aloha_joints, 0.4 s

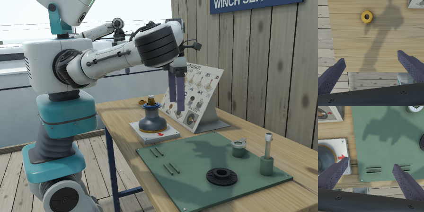R joints 121 67 -105 120 -73 96 -107, 370 -294 175, 1 1 -100, -36 -93 -1, 109. L joints 109 64 -89 93 -80 108 -149, 450 379 219, 0 0 -100, 0 -100 0, 128. Torso joints 365. Base. Camera -129 -1034 429, 48 83 -28, 86 -51 -5
[1.905, 1.111, -1.545, 1.625, -1.396, 1.884, -2.595, 1.00, 2.111, 1.172, -1.831, 2.094, -1.274, 1.669, -1.867, 0.85, 0.365, 0.000, 0.000, 0.000]

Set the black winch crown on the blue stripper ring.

[1.905, 1.110, -1.545, 1.626, -1.397, 1.885, -2.595, 1.00, 2.028, 1.415, -1.860, 2.051, -1.438, 1.680, -2.143, 0.85, 0.365, 0.000, 0.000, 0.000]
